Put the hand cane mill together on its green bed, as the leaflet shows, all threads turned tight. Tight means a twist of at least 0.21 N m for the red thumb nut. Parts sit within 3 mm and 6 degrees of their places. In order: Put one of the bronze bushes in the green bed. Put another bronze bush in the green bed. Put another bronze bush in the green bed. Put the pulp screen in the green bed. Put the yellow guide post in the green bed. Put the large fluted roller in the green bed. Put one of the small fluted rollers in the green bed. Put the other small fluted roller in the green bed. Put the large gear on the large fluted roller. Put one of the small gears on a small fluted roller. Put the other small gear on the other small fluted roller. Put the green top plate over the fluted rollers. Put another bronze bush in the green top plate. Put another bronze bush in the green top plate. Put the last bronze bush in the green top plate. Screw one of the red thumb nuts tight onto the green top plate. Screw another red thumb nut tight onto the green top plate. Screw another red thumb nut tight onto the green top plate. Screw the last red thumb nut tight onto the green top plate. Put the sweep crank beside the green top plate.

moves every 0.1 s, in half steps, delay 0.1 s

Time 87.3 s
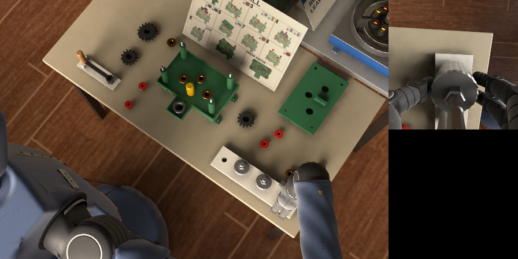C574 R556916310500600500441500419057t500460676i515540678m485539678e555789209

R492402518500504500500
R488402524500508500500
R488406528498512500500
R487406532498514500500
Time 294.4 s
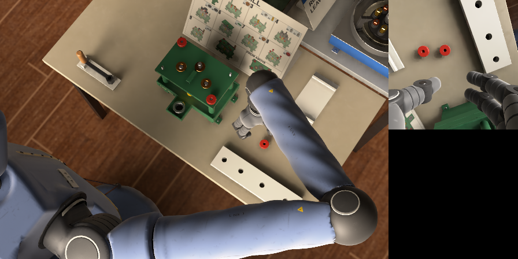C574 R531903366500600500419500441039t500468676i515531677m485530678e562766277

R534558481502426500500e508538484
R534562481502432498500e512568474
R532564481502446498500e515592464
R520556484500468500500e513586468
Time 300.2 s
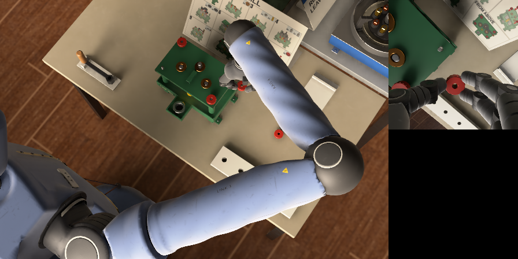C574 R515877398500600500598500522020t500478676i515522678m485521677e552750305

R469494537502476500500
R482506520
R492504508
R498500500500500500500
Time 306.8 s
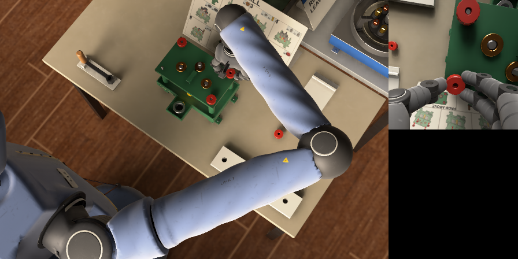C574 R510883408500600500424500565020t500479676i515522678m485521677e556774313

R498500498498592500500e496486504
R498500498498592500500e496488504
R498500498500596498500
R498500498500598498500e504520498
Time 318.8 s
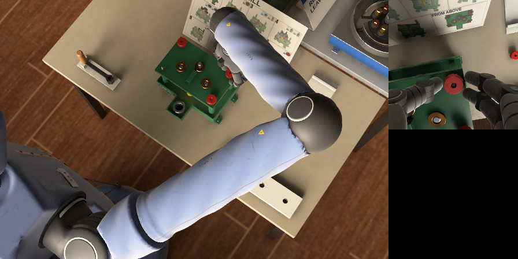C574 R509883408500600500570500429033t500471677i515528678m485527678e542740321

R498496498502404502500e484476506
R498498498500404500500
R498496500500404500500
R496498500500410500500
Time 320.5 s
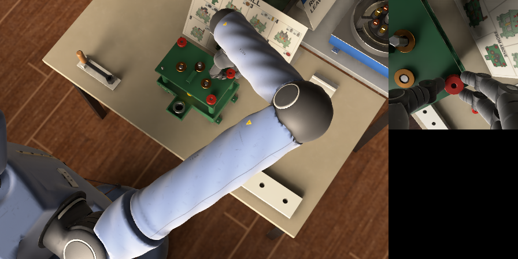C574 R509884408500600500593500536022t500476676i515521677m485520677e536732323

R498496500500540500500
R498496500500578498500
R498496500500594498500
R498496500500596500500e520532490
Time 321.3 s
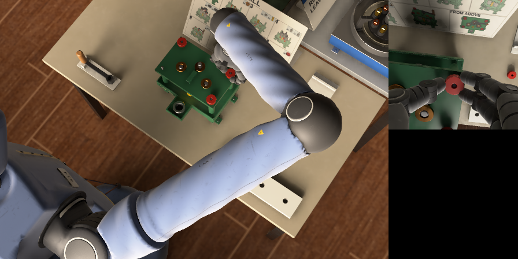C574 R509884408500600500579500439021t500477676i515520677m485520677e543742320

R498496500498596500500
R498496500498596498500
R498496500500596498500e512526496
R496496500500596500500
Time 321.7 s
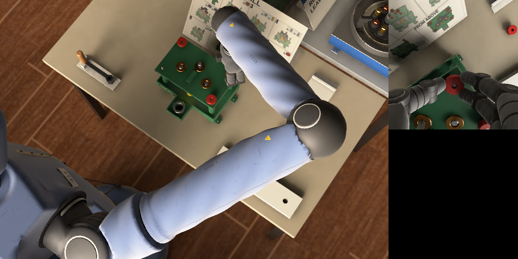C574 R510884408500600500519500402021t500477676i515520677m485520677e546747319

R498496500500596500500
R498496500498596500500e510528498
R496496500498598500500
R496496502500598498500
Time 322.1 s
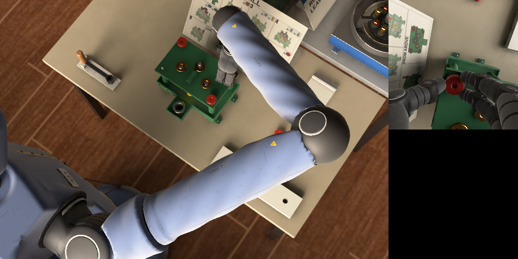C574 R510884408500600500449500414020t500477676i515520677m485520677e548753317

R498496500500596498500e508524498
R498496500500596500500
R496496502500596500500t500516494i500489497m500487496
R498496502500596500500e508524496
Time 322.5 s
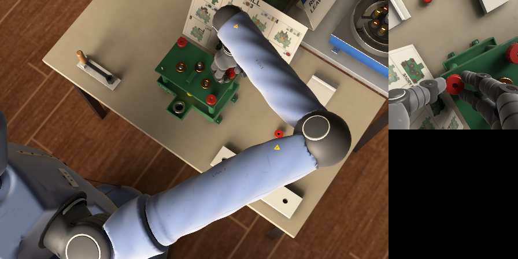C574 R510884408500600500402500479020t500478676i515521677m485520677e551759316

R498496502500596500500
R496496502500596500500
R496496502500596500500e508526496
R498496502498596500500
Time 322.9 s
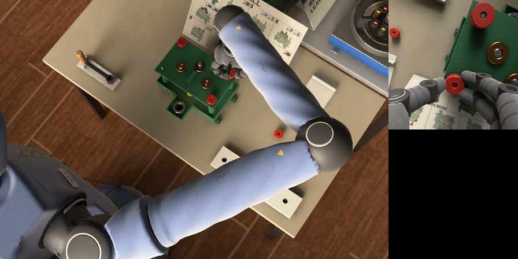C574 R510884408500600500409500541020t500477676i515521678m485520677e552763315

R498496502500598500500e506520496
R498496502500598498500t500515494m500489496
R498496502500596498500
R500496502500596500500i500490497m500490496e506522496
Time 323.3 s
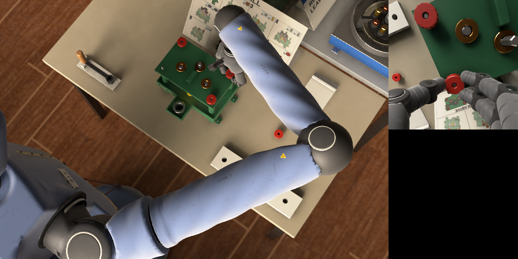C574 R510884408500600500467500594021t500477676i515520678m485519677e554768314

R500496502500596500500i500491497
R500496502500598500500e504516496
R500496502500594500500
R500496502500564498500
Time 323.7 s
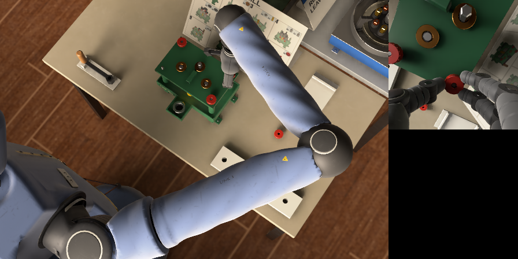C574 R509884408499600500538500592021t500476676i515520677m485519677e555772313

R500496500500526498500
hold
R500496502500500500500
Rt500515495i500492497m500491497
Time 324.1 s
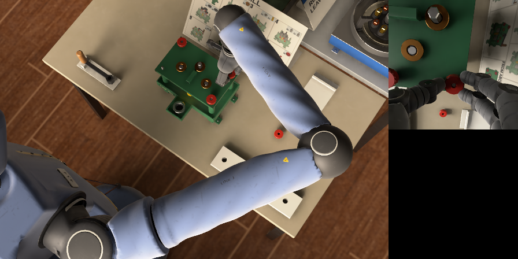C574 R509884408500600500556500583021t500476676i515520677m485519677e555773313

R500494500t500506498i500497499m500496499e498494502
R500494500500496500500t500499500i500501500m500501500e496482502
R500494500500472500500t500498500i500502500m500502500e492466504
R500494500500440500500t500498500i500503500m500503500e490464506
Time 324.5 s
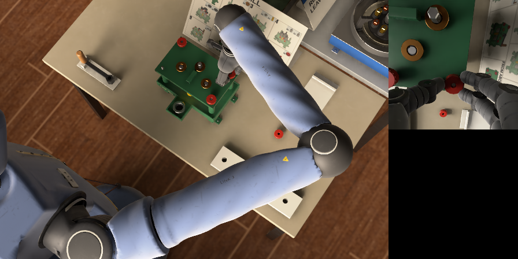C574 R510884408499600500553501585024t500474677i515521678m485520677e554768314

R500494500502422500500t500498500i500503500m500504500
R498496500502412500500
R498498500502406500500i500503500e494482504
R496498502500404500500m500503500
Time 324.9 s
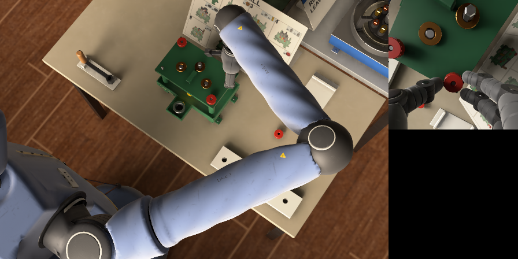C574 R510883408499600500496500600029t500472677i515524678m485523677e553763314

R496496502500404500500i500502501m500503501
R498496500502404500500e494482502
R498498500502404500500i500501500
R496496500502404500500m500501500
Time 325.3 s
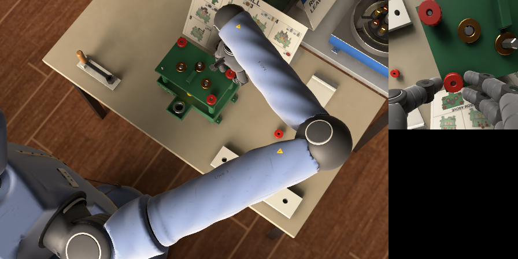C574 R510883408499600500431499572032t500472677i515527678m485526678e551759315

R496496500500406498500
R496496502500410498500
R496498502500414500500
R496496500500410500500
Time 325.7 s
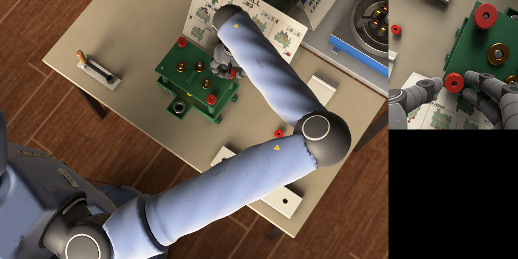C574 R510883409500600500402500519033t500472677i515527678m485527678e550756317

R496496500502406500500
R496496500502404500500e492480504
R496498498500404500500
R494496500500404500500e488476508
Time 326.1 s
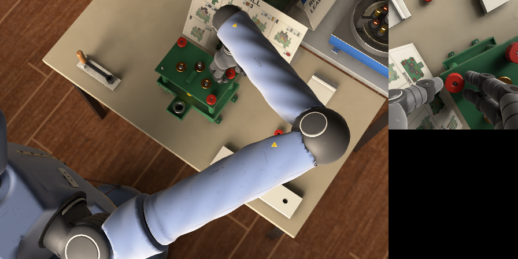C574 R510883409500600500417500444033t500472677i515527678m485527678e548751318

R494496500500404500500
R496496498502404500500
R498496500502404500500e490478504
R498498498500404500500
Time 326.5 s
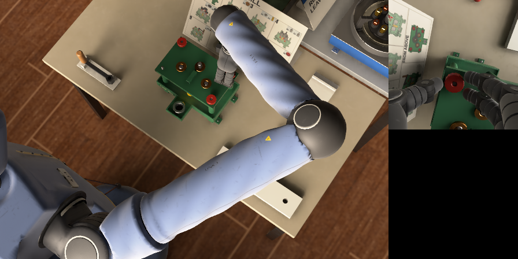C574 R509883409500600500466500406033t500472677i515527678m485527678e546747319

R496496500500404500500e486476510
R496496498502404500500
R496496498502402500500e486476506
R496498498500402500500
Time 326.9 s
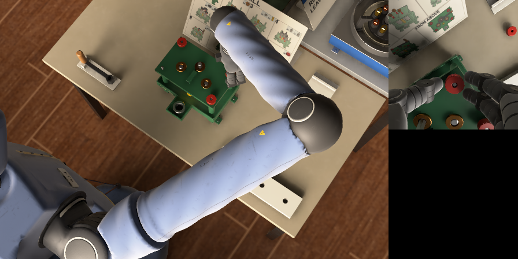C574 R509883408500600500537500407033t500472677i515527678m485527678e542741320

R498496498500404500500
R498498498500430500500e490484504
R498496500502468500500
hold
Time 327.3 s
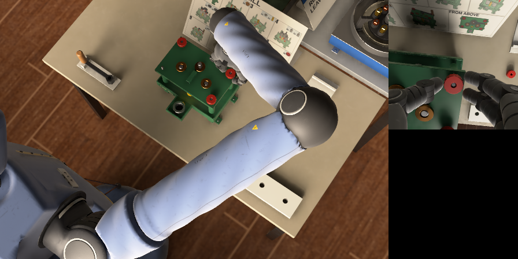C574 R509883408500600500588500452033t500472677i515527678m485527678e539735322

hold
R496498498t500501500
R496500498t500510500i500491500m500491500e508514500
Rt500503499i500498500m500498500e512522498
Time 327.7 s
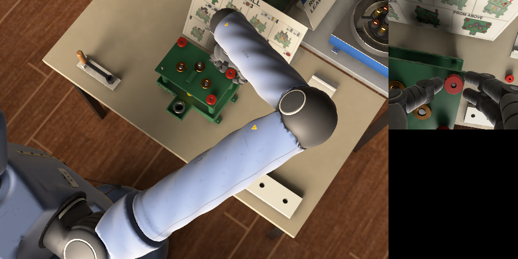C574 R510883408500600501588500452033t500472677i515527678m485527678e539735322

R498500500t500509497i500493498m500493498
Rt500516493i500489496m500490496
Rt500522490i500485494m500485494
R500496500500508500500t500521491i500487495m500487495
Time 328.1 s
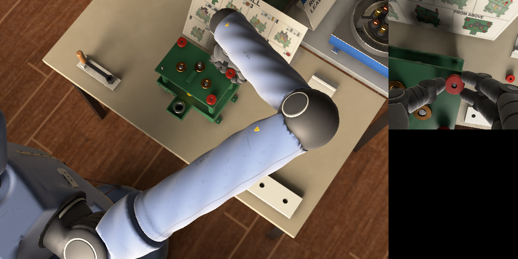C574 R509884408500600500588500452021t500477676i515521677m485521677e540737321

R500496500498542500500t500522491i500485495m500486495
R500496500498580500500i500486495
R500496500500596500500
R500496500500598498500e516530494
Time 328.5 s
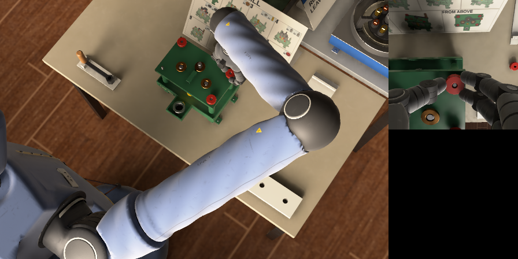C574 R509884408500600500563500422020t500478675i515520677m485520676e543743320

R500496500498598498500
R498496500498598500500e514528494
R498496500500598500500
R498496498500596500500
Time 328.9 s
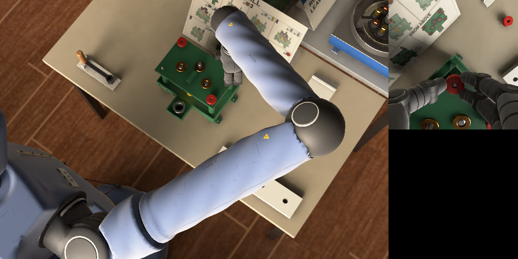C574 R509884409500600500504500400020t500478675i515521677m485520677e545746319

R498496498500596500500e512528496
R498496498498596500500
R498496500498596500500
R498496500498596498500e510526498
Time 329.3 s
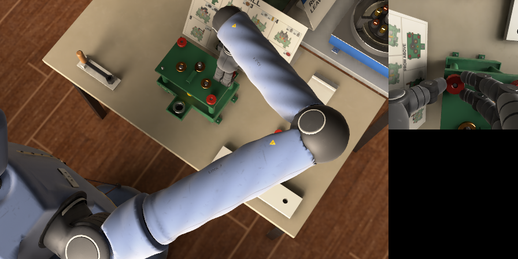C574 R510884409499600500430500428020t500478675i515521677m485520677e549754317

R496496500500596498500
R496496500500596500500
R498496500500596500500e510526494
R496496500500596500500
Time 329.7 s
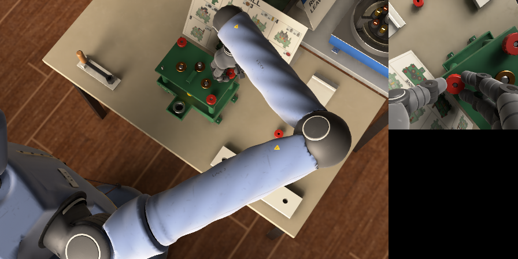C574 R510884408500600500401500484020t500478675i515521677m485520677e551758316

R496496502500596500500e508524496
R498496502498596500500
R496496502498598500500e506524500
R498496502500598500500
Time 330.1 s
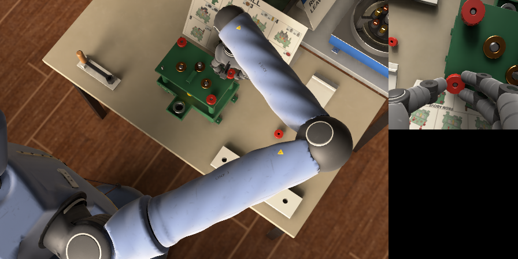C574 R510884408500600500415500553020t500478675i515521677m485520677e552762315

R498496504500596498500e506522498
R498496504500596498500
R500496504500590498500
R504496504500556500500e504512496
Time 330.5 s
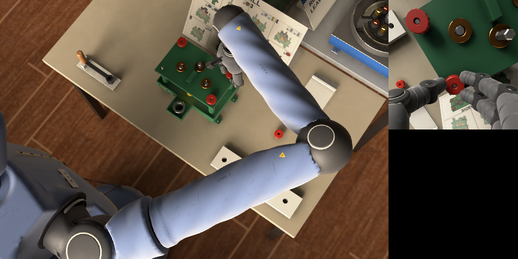C574 R509884407500600500479500598020t500478676i515519677m485521677e554768314

hold
R500496504
hold
R500496504502510498500
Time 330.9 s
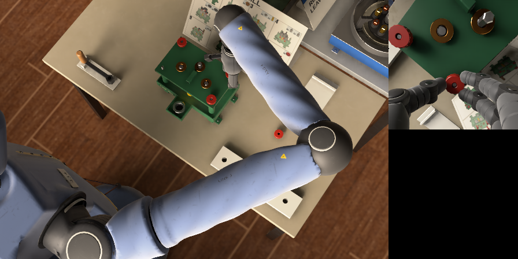C574 R510884408500600499494501600019t500478676i515520677m485520676e554768314

R500496504502544498500
R500498502500570500500
R500498502500552500500
Re500500500
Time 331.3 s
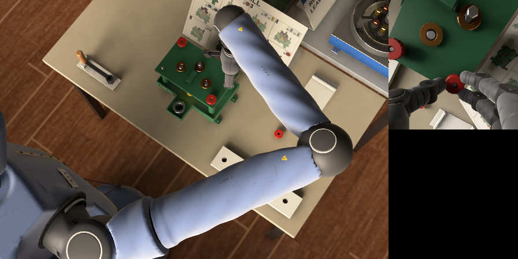C574 R509884408499600500525500597019t500478676i515519676m485520677e554771314

hold
hold
Rt500516494i500492497m500490497
Rt500505498i500498499m500497499
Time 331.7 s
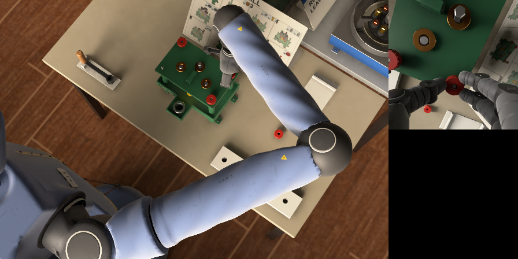C574 R509884408500600500528500596019t500478676i515518676m485521677e554770314

Rt500499500i500501500m500501500
Rt500498500i500502500m500502500
Rt500498500i500503500m500504500
Rt500497500i500504500m500505500
R498496500t500494500i500508501m500506501
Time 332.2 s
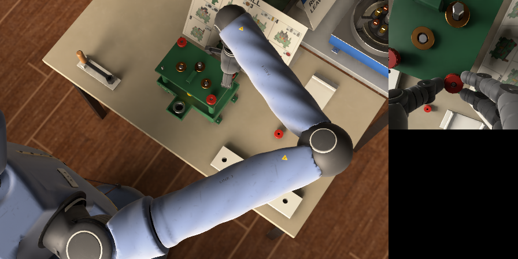C574 R510884408500600500529500596026t500474676i515522677m485523677e554770314

Rt500494500i500509501m500505501
Rt500497500i500506501m500504501
hold
hold
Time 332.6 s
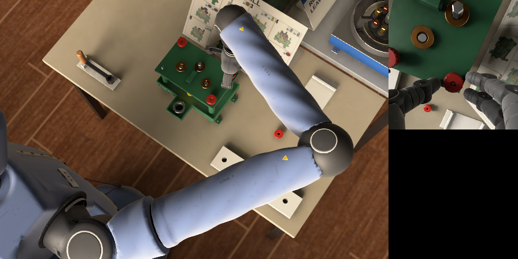C574 R510884408500600500529500596039t500468676i515530678m485529678e554769314

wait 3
R496494500
R496484500e498488498
R498470500e492466500
R500448496500492500500e486434494
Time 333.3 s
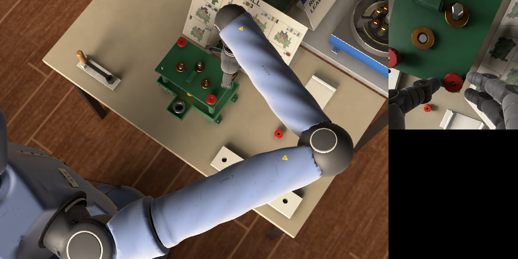C574 R510882408500600500529500596039t500468676i515530678m485530678e554765314

R506432490500480500500e482412484
R520440476500458500500e491430468
R535464465500436500500e505464454
R545496459500426500500e513490452
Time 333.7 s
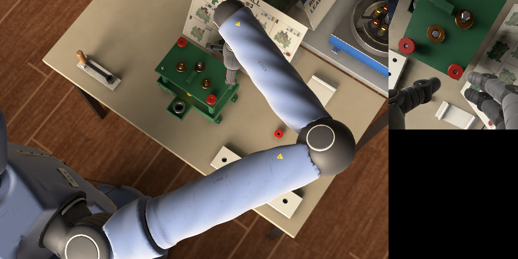C574 R513870404500600500506500600039t500468676i515530678m485530678e552751307

R547520457500426500500e515504456
R545532459500426500500e517516458
R543534461500424500500e521530458
R541536461500424498500e519528462
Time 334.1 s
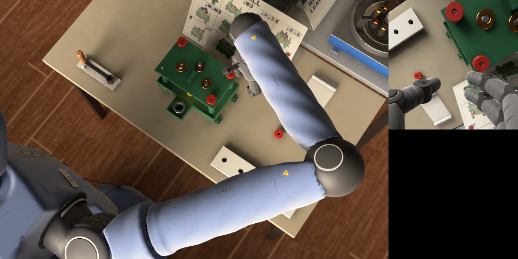C574 R523874397500600500458499591039t500468676i515530678m485530678e554751299

R541536461500424498500e515520464
R541536463500424500500e513514464
R543538463500424500500e511514468
R541540463502424498500e515530464
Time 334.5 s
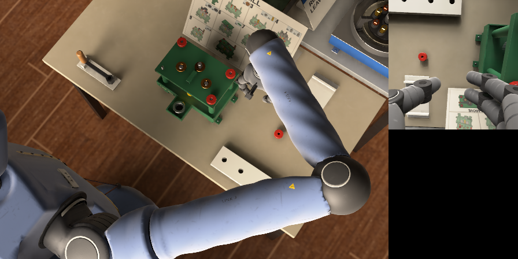C574 R534884387499600500412499547039t500468676i515530678m485530678e558756289

R539542463502424498500e521548456
R537546465500424500500
R535548467500424500500e512538474
R532550473502424498500e515552470
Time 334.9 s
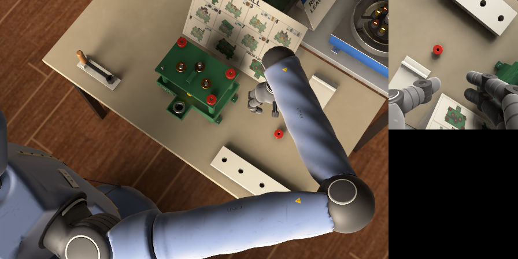C574 R542893380499600500400499499039t500468676i515530678m485530678e561762283

R528554472502426498500e517564468
R526558472500426498500e510544482
R524560476500426500500e510548482
R522564480502430500500e510560480
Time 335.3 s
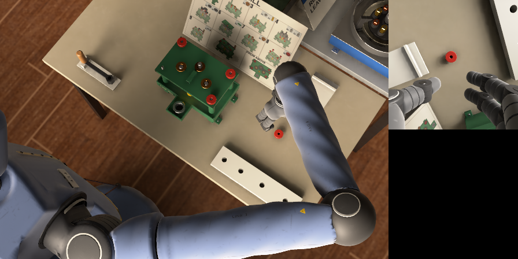C574 R550907374500600500420499440039t500468676i515530678m485530678e564775277

R520570478502442500500e506546490
R514560484502466498500e502532502
R504542492
R500520496500498498500
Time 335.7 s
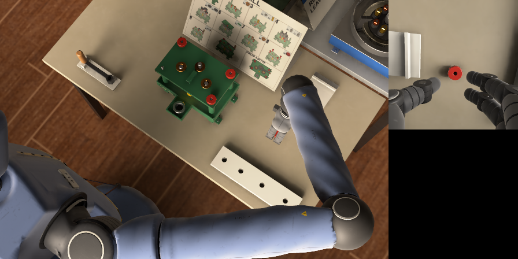C574 R554920371499600500445499416039t500468676i515530678m485530678e565781277

R498504498
hold
hold
R496514498
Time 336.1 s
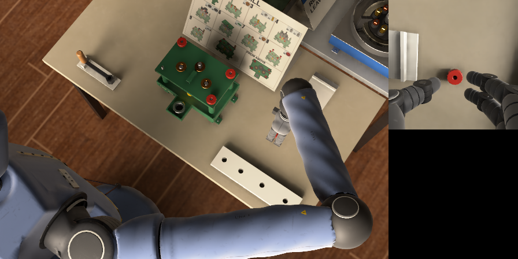C574 R554923370500600500446500416039t500468676i515530678m485530678e565783277

R494530498e504542498
R494538498
R494536498
R494528500
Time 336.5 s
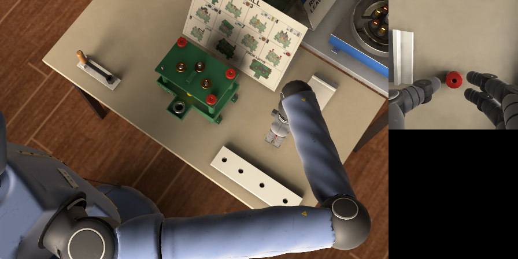C574 R553930370500600499446499416039t500468676i515530678m485530678e565790278

R496516500
hold
hold
hold
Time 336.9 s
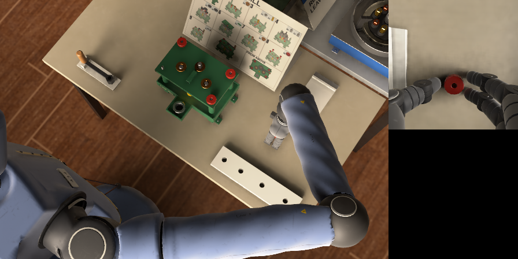C574 R553933370500600500446500416039t500468676i515530678m485530678e565791278

Rt500503500i500496500m500496500
R498498500t500511500i500489500m500489500
Ri500489500m500489500
Rt500504500i500498500m500499500
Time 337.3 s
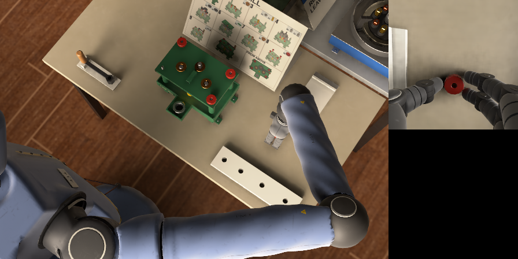C574 R553933370500600500446500416024t500476676i515523678m485522678e565791278

Rt500505498i500496498m500496498
Rt500513495i500490496m500490496
Rt500518493i500486495m500486495
hold
Ri500486496m500486496
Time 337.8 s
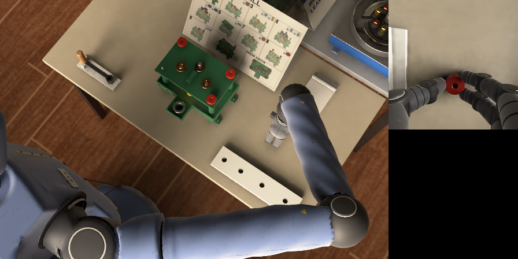C574 R553933370500600500446500416021t500478675i515522677m485521677e565791278

R498494500
R498484500
R498470500
R492450502500496500500
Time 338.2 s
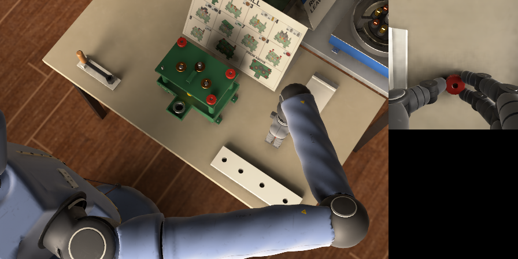C574 R553932370500600500446500416020t500478675i515521678m485520678e565790277

R486432506500490500500
R476414510500472500500e498454496
R466404515500452500500e496442502
R460400519500438500500
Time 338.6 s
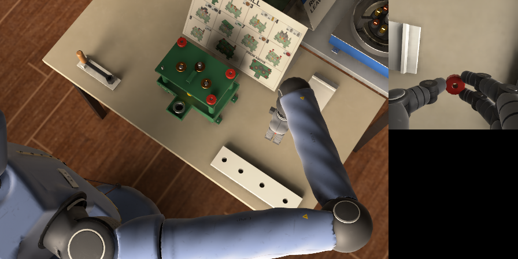C574 R551919371500600500455500411020t500478675i515521678m485520678e565783275

R456404519498430500500
R448410523498426500500
R440416527498424502500e487446534
R429426531498426502500e485446542
